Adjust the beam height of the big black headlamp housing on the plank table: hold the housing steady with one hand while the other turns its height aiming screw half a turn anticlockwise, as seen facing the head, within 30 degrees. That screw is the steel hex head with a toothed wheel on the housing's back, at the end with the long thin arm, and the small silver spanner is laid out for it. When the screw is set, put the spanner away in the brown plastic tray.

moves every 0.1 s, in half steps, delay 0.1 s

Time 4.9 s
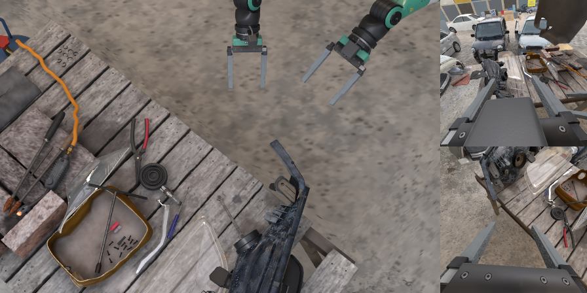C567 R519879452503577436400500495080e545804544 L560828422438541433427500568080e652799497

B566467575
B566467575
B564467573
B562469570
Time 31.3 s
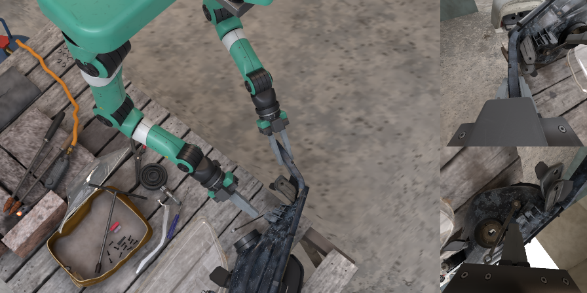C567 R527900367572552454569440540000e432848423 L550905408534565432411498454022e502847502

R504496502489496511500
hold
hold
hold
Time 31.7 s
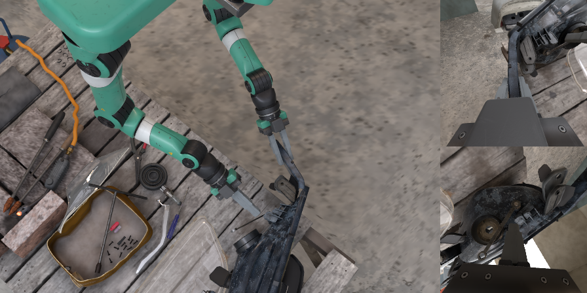C567 R528900367569554452572447545000e433848423 L550905408534565432411498454022e502847502

R485494515 L500500500500500500500
R472488526502500498510
R462488525509502493508
R463490511515504485509
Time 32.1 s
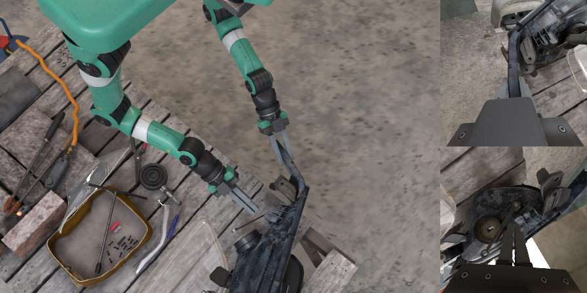C567 R525899370570554452572446544009e430848424 L550905408534565432411497454022e502847502

R466494493522508478500
R470498481526508474512
R470498475529510472500
R470498471529510470507
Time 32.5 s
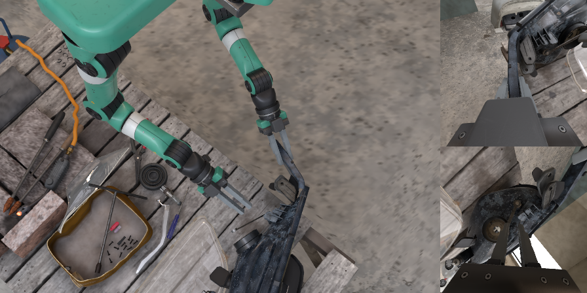C567 R520898369574552456567434534019e426847428 L550905408534565432411497454022e502847502

R470496473529510470500
R472496473527510470500
R482496482518506478500
R491496489
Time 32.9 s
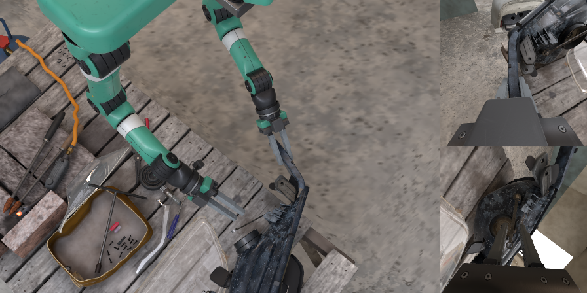C567 R515898364579546460556419518026e427847431 L550905408534565432411497454022e502847502

hold
hold
hold
R513506491502500500500
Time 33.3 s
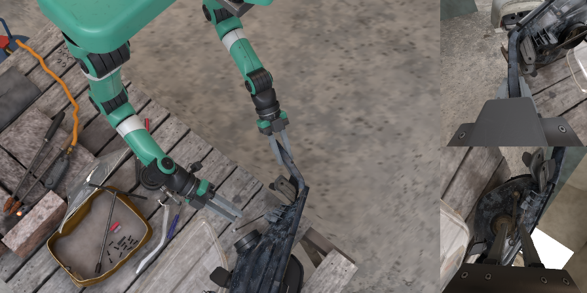C567 R514897364581544461553417516026e429847432 L550905408534565432411497454022e502847502

R526512484504500498500
R532516481
R529516485
R523512488
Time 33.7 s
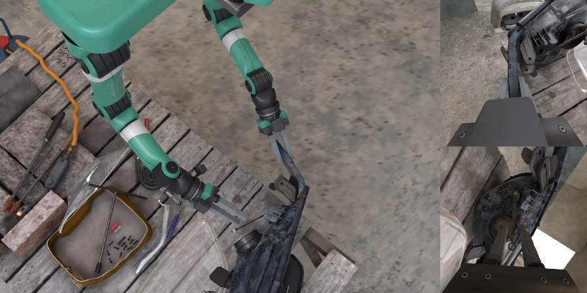C567 R518899361581544461553416515026e431848429 L550905408534565432411497454022e502847502

R517510491
R510506495
hold
hold
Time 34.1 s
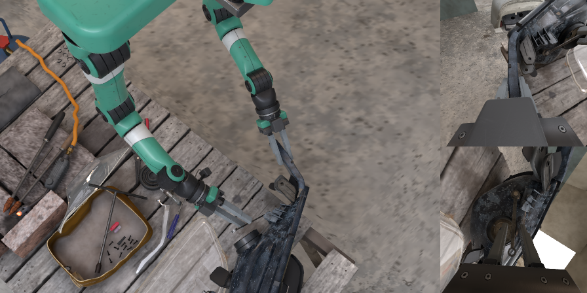C567 R521901360581544461553416515026e433848425 L550905408534565432411497454022e502847502

hold
R500500500500500500474
hold
hold
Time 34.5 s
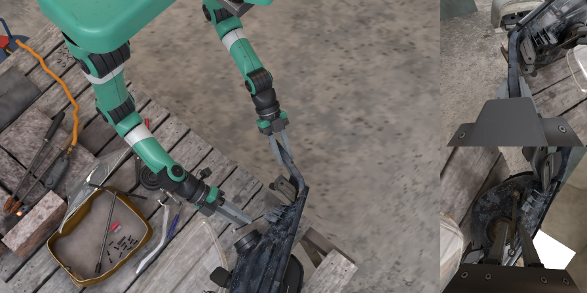C567 R521901360581544461553416515010e433848425 L550905408534565432411497454022e502847502

hold
hold
hold
R498498504496504500500
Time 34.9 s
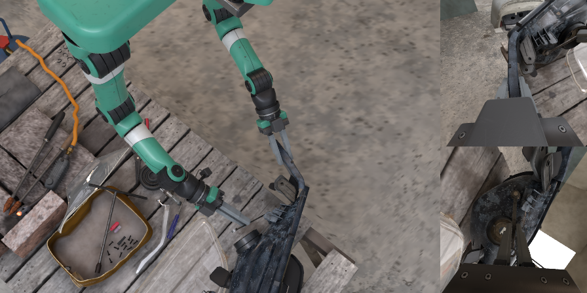C567 R521901360581544461553416515007e433848425 L550905408534565432411497454022e502847502

R497496506490508501500
R497496506
R500496504
R504492502491498505500
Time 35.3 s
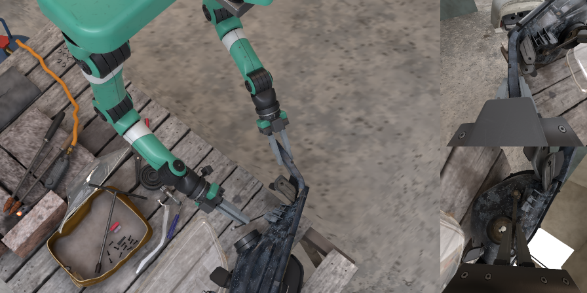C567 R520900361579543457554417516007e432848426 L550905408534565432411497454022e502847502

R508488505487494513500
R512484505482492518500
R512482505480492520500
R514482505480492520500
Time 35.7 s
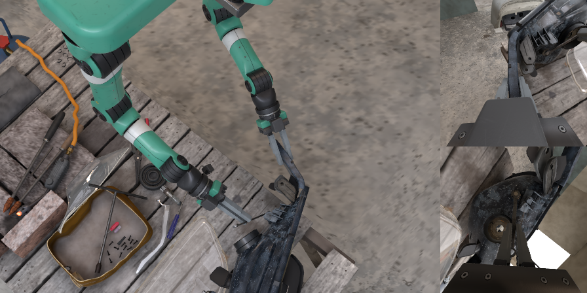C567 R522899362578545456559423524007e431848426 L550905408534565432411497454022e502847502

R514484505480490520500
R515482507480490520500
R517482508480490520500
R519482510480490520500
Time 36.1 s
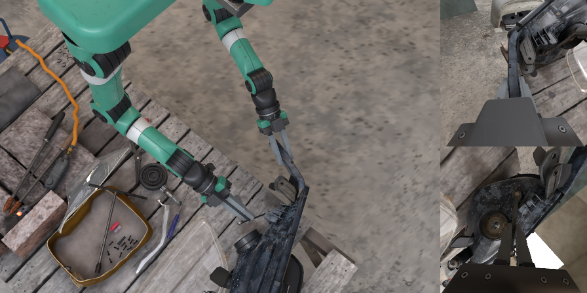C567 R523897363574550454566433534008e431848426 L550905408533565432411497454022e502847502

R519482510480490520500
R519484510478490520500
R519484510478490520500
R521486512478490520500
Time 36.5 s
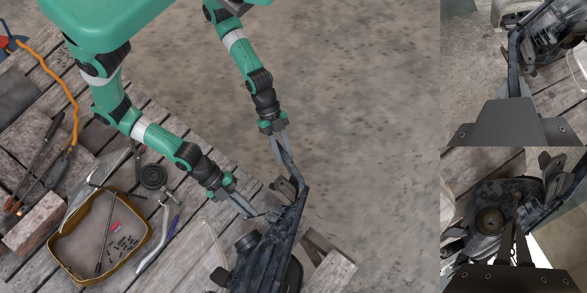C567 R526894364570553452572446544008e431848424 L550905408533565432411497454022e502847502

R521486512480490520500
R521488512480488520500
R521488512482490518500
R517492510487492513500
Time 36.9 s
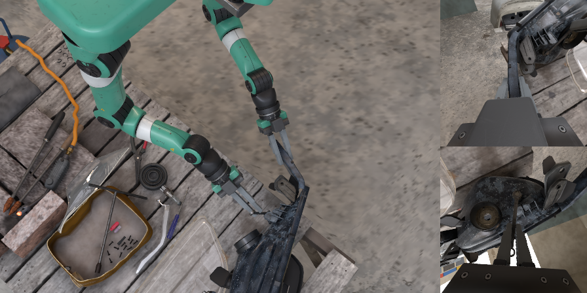C567 R528892366566555449575460553008e433848423 L550905408533565432411497454022e502847502

R510494505
R500502498507500491500
R491504491516506479500
R485500489518506480500
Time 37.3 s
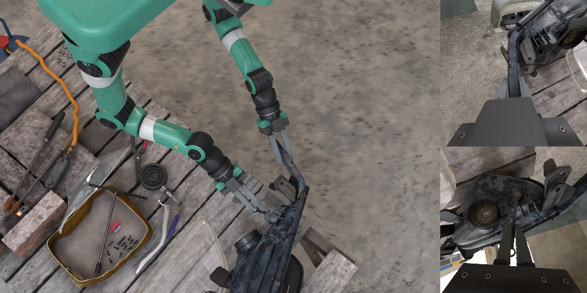C567 R529892366566556449575463555008e434848422 L550905408534565432411497454022e502847502

R485492489
R485480493
R483476492502502496500
R475480490511506489500
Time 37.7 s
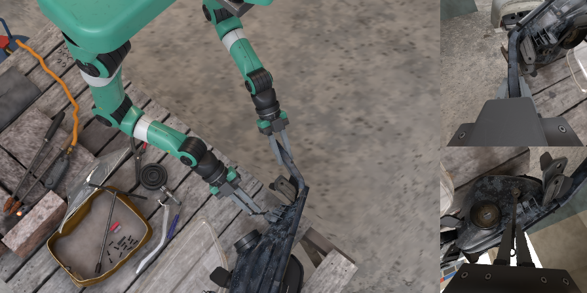C567 R527890365568554451573454551007e432848423 L550905408534565432411497454022e502847502

R467490485520510480500
R461502482527512472500
R462510481527512468500
R464518481529514468500
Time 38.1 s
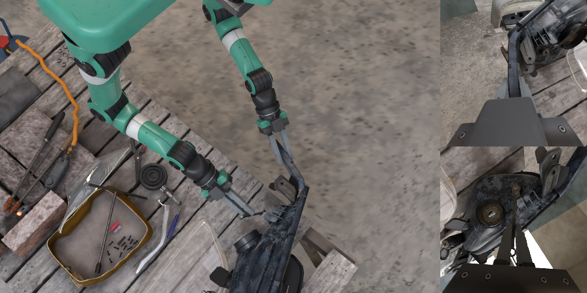C567 R521889362573551454568439540007e428847428 L550905408534565432411497454022e502847502

R466522481529514466500
R467526485529514466500
R469530487529514466500
R473534490529514468500
